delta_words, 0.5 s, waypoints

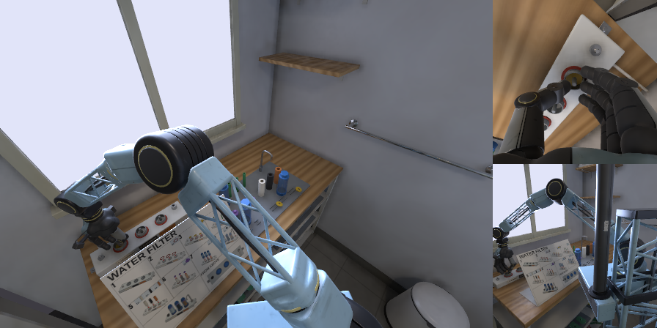R -537 735 387, -2 100 1, -97 -3 25, 16, tips 0 -19 174, 30 18 177, 0 20 178, -30 19 177. Base. Camera 1637, 0 64 77, 100 0 0

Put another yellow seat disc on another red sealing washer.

R right 1 up 1 open 19t500489502i500510501m500508501r500508501 B500500500
